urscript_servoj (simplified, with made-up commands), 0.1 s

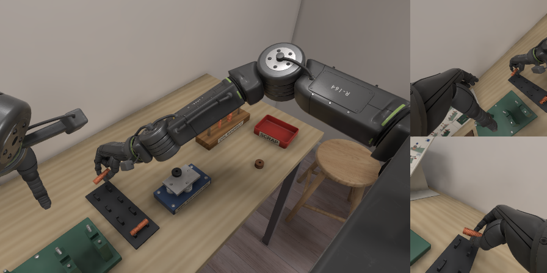R joints 95 7 -117 81 34 -33 115, 609 127 76, 14 46 -88, 96 16 23, 4, tips 12 26 105, 14 48 105, 6 37 58, -9 34 51, -18 34 46. L joints -14 127 31 120 98 -57 53, 474 257 298, 0 0 -100, -100 0 0, 81, tips 13 10 103, 18 -89 104, 3 -90 105, -11 -90 102, -24 -88 86. Torso joints 652. Camera 132 250 620, 51 -51 -69, -69 -72 2
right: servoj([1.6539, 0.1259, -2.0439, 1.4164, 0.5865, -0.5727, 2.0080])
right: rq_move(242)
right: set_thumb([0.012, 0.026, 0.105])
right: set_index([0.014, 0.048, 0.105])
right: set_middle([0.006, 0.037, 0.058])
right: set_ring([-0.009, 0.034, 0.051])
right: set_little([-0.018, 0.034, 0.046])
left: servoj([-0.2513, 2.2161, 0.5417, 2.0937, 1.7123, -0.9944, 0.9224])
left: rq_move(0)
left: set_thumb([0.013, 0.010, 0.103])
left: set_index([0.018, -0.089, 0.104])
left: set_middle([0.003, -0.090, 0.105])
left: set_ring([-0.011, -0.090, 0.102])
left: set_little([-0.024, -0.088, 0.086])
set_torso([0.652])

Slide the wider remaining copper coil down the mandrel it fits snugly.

right: servoj([1.8032, 0.2280, -2.0926, 1.5874, 0.5575, -0.5728, 1.8201])
right: rq_move(255)
right: set_thumb([0.013, 0.030, 0.103])
right: set_index([0.014, 0.044, 0.104])
right: set_ring([-0.009, 0.035, 0.051])
left: servoj([-0.2514, 2.2175, 0.5424, 2.0922, 1.7141, -0.9950, 0.9214])
